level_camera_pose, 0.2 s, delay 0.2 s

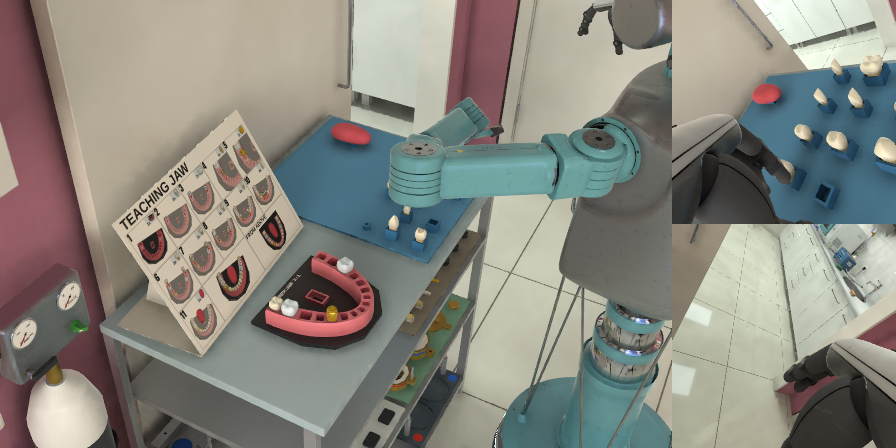R 635 861 1775, 0 100 0, -52 0 86, 96, tips 15 -12 123, 21 106 124, 4 106 125. L 215 1018 1441, 0 100 -1, 54 -1 -84, 25, tips 15 -19 124, 15 -75 126, 6 -44 74. Base. Camera 1133, 0 63 78, 100 -1 0
R659715694500600500448500586096t500500500i500500500m500500500 L554754610500600499554499416025t500500500i500500500m500500500 B500500500

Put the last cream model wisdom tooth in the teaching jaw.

L569755629500600500576500435025i500500499
